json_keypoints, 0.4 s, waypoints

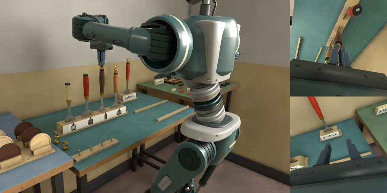R 474 -331 207, 87 -7 -50, -9 -100 0, 42. L 545 77 322, 0 0 -100, 97 26 0, 6. Base. Camera -373 782 502, 62 -72 -30, -75 -66 4
{"right": {"points": [369.9, -322.1, 266.6, 476.5, -299.8, 207.2, 471.0, -362.0, 207.0]}, "left": {"points": [545.0, 76.6, 441.7, 557.3, 80.3, 321.7, 532.5, 73.6, 321.7]}, "base": [0.0, 0.0, 0.000]}

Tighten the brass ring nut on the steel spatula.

{"right": {"points": [370.5, -323.2, 267.8, 476.3, -299.8, 207.4, 471.3, -362.0, 206.9]}, "left": {"points": [544.4, 76.6, 441.8, 552.4, 70.5, 321.8, 536.7, 83.0, 321.8]}}
